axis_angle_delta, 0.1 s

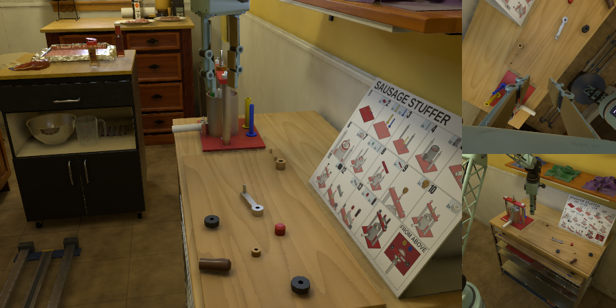R 799 87 1115, 1 1 -100, -89 -45 -1, 53. Base. Camera 656 -946 1378, 14 90 -41, 99 -16 -1

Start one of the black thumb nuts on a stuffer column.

position: -1.1 -4.9 -2.3; rotation: -0.15 0.02 0.99 6.1
base: 0.0 0.0 0.0
